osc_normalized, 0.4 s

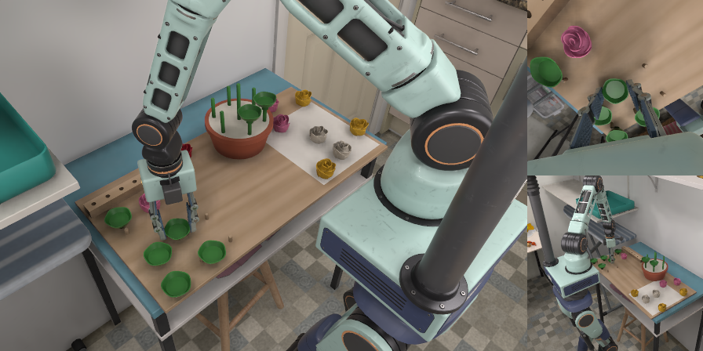R 389 256 830, 0 -1 -100, -38 -93 1, 51. Base. Camera -146 531 1586, 50 -49 -72, -67 -74 3

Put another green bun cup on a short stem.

[0.009, -0.015, 0.118, 0.000, 0.000, 0.000, 0.34, 0.000, 0.000, 0.000]
